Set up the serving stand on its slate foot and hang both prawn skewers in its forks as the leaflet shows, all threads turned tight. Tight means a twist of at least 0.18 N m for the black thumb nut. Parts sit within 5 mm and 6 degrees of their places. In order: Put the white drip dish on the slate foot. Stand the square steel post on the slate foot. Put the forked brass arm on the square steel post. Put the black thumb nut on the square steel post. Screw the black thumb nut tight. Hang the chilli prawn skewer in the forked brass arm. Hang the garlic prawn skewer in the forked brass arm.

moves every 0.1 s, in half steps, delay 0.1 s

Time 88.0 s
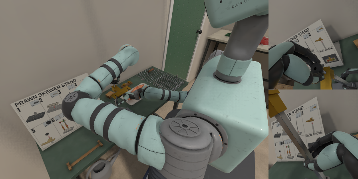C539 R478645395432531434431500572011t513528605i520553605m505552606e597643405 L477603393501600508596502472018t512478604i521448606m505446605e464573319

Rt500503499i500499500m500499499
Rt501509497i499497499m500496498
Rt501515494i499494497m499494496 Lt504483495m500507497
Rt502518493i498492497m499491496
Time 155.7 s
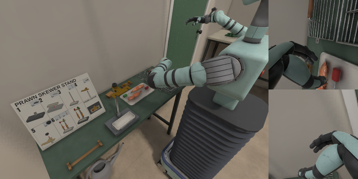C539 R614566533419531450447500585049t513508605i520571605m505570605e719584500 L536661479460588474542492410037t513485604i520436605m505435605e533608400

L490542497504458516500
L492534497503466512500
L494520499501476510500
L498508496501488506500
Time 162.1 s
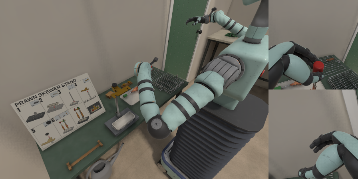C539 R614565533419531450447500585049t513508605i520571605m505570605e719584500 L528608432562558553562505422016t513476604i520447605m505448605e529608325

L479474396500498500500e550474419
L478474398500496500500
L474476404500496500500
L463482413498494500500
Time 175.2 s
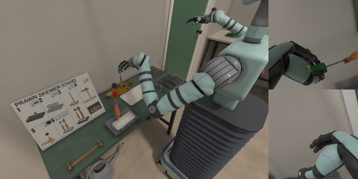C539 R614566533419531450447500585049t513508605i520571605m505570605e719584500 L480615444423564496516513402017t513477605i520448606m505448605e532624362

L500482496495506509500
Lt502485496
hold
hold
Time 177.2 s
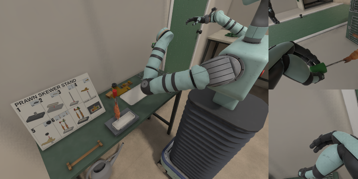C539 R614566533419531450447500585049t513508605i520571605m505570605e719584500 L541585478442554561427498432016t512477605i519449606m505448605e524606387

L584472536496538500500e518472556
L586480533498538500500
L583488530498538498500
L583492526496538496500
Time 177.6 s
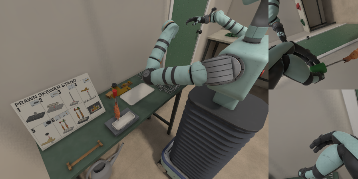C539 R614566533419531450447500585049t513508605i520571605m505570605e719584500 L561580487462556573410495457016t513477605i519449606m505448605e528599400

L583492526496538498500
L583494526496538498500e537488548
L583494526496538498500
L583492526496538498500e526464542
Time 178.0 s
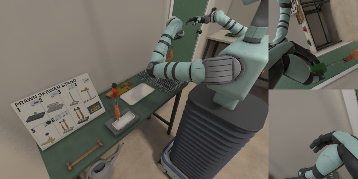C539 R614566533419531450447500585049t513508605i520571605m505570605e719584500 L580579494485559579401495484016t513477605i519449606m505448605e534596410

L583494526496538498500e516442537
L581494526496538498500e518436536
L577494524496536498500e528440539
L573494525498534498500e544458542
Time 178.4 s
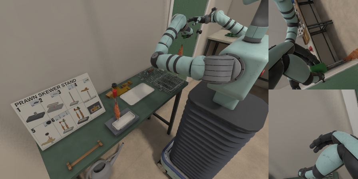C539 R614566533419531450447500585049t513508605i520571605m505570605e719584500 L600579501508563578401496514016t513477605i519449606m505448605e539584419

L558494520498526498500
L541494512498518498500
L520494502500510498500t501485496i499510497m500504499
L504496496
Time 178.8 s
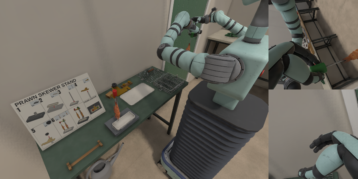C539 R614566533419531450447500585049t513508605i520571605m505570605e719584500 L613579506524564573406497533016t513477605i519449606m505448605e549578427

hold
hold
hold
hold
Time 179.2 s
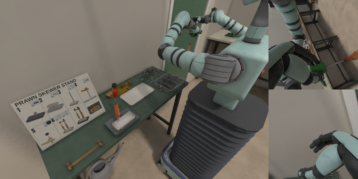C539 R614566533419531450447500585049t513508605i520571605m505570605e719584500 L614578506526564572407498536016t512477605i520449606m505448605e549578427

L502496498
L502494496
hold
L500496496
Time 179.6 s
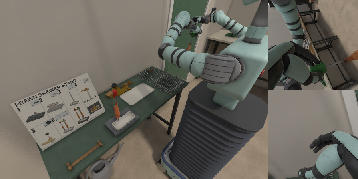C539 R614566533419531450447500585049t513508605i520571605m505570605e719584500 L615578506526564572407498535016t512477605i520449606m505448605e549578427

hold
hold
B500502500
B499507500
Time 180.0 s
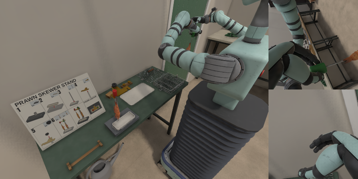C539 R614566533419531450447500585049t513508605i520571605m505570605e719584500 L614578506526564572407498535016t512477605i520449606m505448605e549578428

B499514500
B499521500
B498529500
B497536500
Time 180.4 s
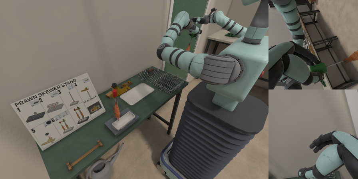C539 R611566529419531450447500585049t513508605i520571605m505570605e715583495 L611578502526564572407498535016t512477605i520449606m505448605e545578423

B497542500
B497548500
B496553500
B496557500
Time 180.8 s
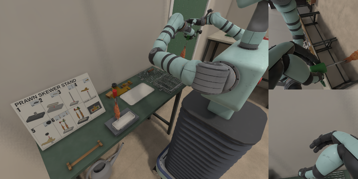C539 R598566515419531450447500585049t513508605i520571605m505570605e702583481 L598578488526564572407498535016t512477605i520449606m505448605e532578409

B496562500
B495565500
B495567500
B495568500
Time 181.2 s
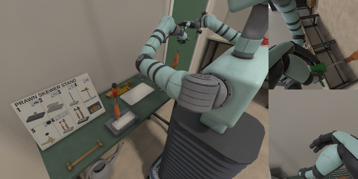C539 R579566495419531450447500585049t513508605i520571605m505570605e684583461 L580578468526564572407498535016t512477605i520449606m505448605e514578389

B495569500
B495570500
B495569500
B496567500
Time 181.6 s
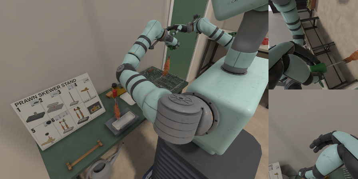C539 R559566471419531450447500585049t513508605i520571605m505570605e664584438 L559578444526564572407498535016t512477605i520449606m505447605e494578366

B496564500
B496560500
B496556500
L504498500500500502500 B496552500
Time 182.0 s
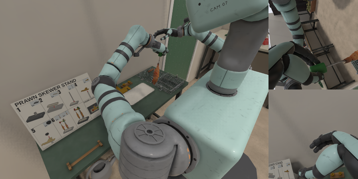C539 R539565449419531450447500585049t513508605i520571605m505570605e644584416 L539578422526564572407498535016t512477605i520449606m505447605e475578344

B496547500
B497540500
B498534500
B498527500
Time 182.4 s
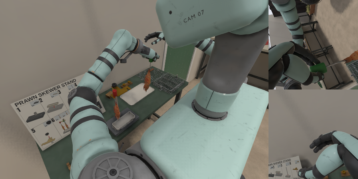C539 R525565433419531450447500585049t513508605i520571605m505570605e630584400 L525578406526564572407497535016t512477605i520449606m505447605e461577329

B499520500
B499513500
hold
hold
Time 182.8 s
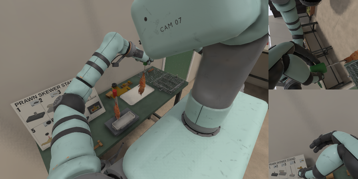C539 R518565426419531450447500585049t513508605i520571605m505570605e624584393 L519578399526564572407498535016t512477605i520449606m505447605e454577322

hold
hold
hold
hold
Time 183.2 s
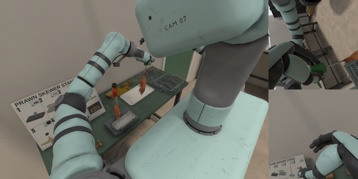C539 R519566427419531450447500585049t513508605i520571605m505570605e624584393 L520578400526565572407497536016t512477605i520449606m505447605e454577321

hold
hold
hold
L493510489500504498500
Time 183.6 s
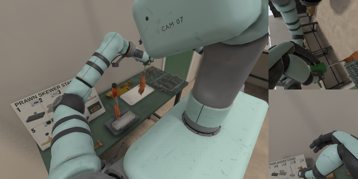C539 R518565426419531450447500585049t513508605i520571605m505570605e624584393 L519578400526564572407498535016t512477605i520449606m505447605e454578321

L480526478500508498500
R497496494 L467540467500514496500
L458550460499518494500
L455558456499518494500
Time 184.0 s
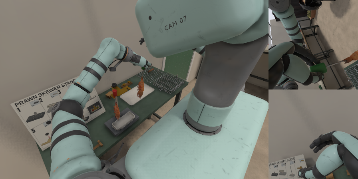C539 R519566427419531450447500585049t513508605i520571605m505570605e624584393 L516584396531564570409499541016t512477605i520449606m505447605e451584318

L455562456499520494500
L458560458499520494500
L462556462499518494500
L469546469500516496500
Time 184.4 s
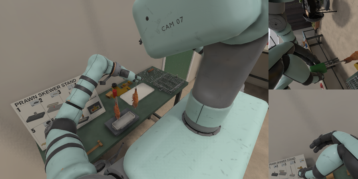C539 R519565427419531450447500585049t513508605i520571605m505570605e624584393 L506598387544562565416504554016t512477605i520449606m505447605e445596310

L475532476500512498500
L486516485
Lt502488497
Lt502489497i499509497m500504498
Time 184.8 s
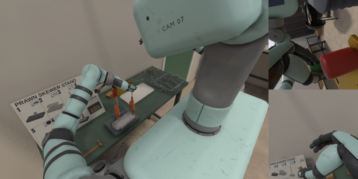C539 R519566427419531450447500585049t513508605i520571605m505570605e624584393 L501606382551560561421506561016t512477605i520449606m505447605e444602305

Lt502487497
Lt502485496i498510496m500505497
L492498503500500498500m500505498
L483498508502500498500
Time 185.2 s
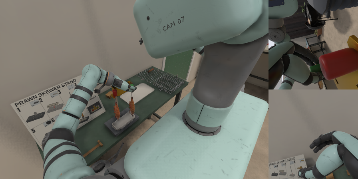C539 R519566427419531450447500585049t513508605i520571605m505570605e624584393 L501606382551561561421506561016t512477605i521449606m506447605e444602305

L481498512
L481498514502500500500
L483498514
L487500511502500500500
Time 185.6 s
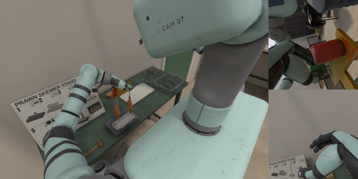C539 R519566427419531450447500585049t513508605i520571605m505570605e624584393 L497606385552560561421506561016t512477605i520449606m506448605e444600306

L491500507
L492502503
L496504500
L498504498
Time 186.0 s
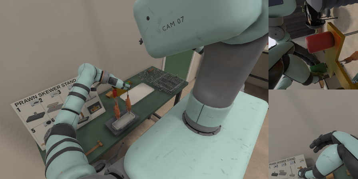C539 R519566427419531450447500585049t513508605i520571605m505570605e624584393 L495607388552559562421506561016t512477605i520449606m506448605e445599308

hold
hold
hold
Lt504485496
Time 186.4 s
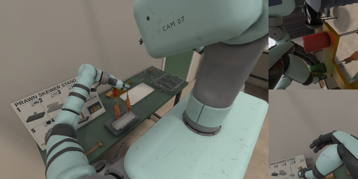C539 R519566427419531450447500585049t513508605i520571605m505570605e624584393 L494608388552559562421506561016t511477605i520449606m506448605e445600308

L500498496
hold
L498498496
hold
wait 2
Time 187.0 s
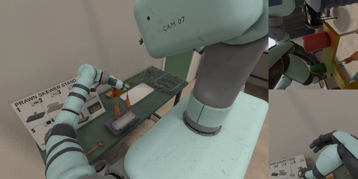C539 R519566427419531450447500585049t513508605i520571605m505570605e624584393 L494608388552559562421506561016t512477605i520449606m506448605e445600308

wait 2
L502498498
hold
L502498498
hold
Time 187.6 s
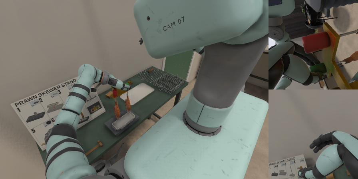C539 R519566427419531450447500585049t513508605i520571605m505570605e624584393 L494608388552559562421506561016t512477605i520449606m506448605e445600308

L500498498
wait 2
Lt503489497i499507497m499504498
Lt501496499i500503499m500501499
Lt500501500i500499500m500499500
Lt500501500i500499500
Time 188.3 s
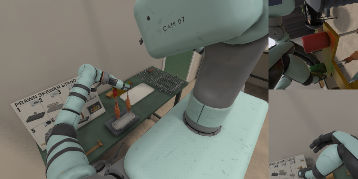C539 R519566427419531450447500585049t513508605i520571605m505570605e624584393 L494608388552559562421506561017t512477605i520448605m505447605e445599308

Lt500502500i499498500m500498500
Lt500502500i500498500m500498500
L499494494t501505500i500493500m500494500
L495488490t501508500i500489500m500491500
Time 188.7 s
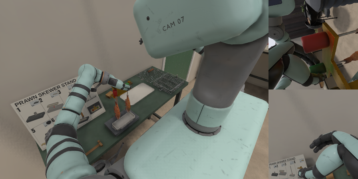C539 R519566427419531450447500585049t513508605i520571605m505570605e624584393 L494608388552559562421506561021t511479605i520446606m506445605e445600308

L488478485t501506500
L484470478i500495500
L481462472t500501500
L479456468
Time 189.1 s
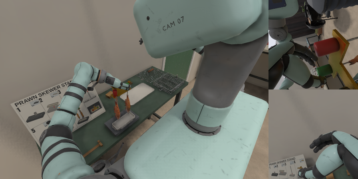C539 R519566427419531450447500585049t513508605i520571605m505570605e624584393 L492603385552559562421506561037t512486605i520436606m506436605e443598306

L476456462500498500500
L475460454502494502500
L476462438504484502500
L474464424504476504500
